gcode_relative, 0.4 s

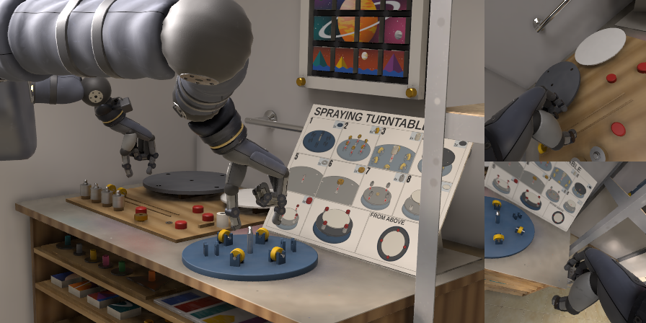R 450 -160 151, 0 0 -100, 99 14 0, 36, tips 15 12 124, 15 81 125, 6 44 74, -10 40 66, -21 39 60. L 402 549 93, 1 -1 -100, -93 -38 0, 24, tips 15 -20 124, 15 -74 125, 6 -44 74, -10 -41 66, -22 -40 59. Base. Camera 61 -1266 461, 31 93 -18, 95 -31 1

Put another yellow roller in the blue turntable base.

T1 G91 G1 X0.0 Y0.0 Z0.0 A0.0 B0.0 C0.0 S36.1
T2 G91 G1 X-30.5 Y67.9 Z-18.3 A0.0 B0.0 C0.0 S23.4
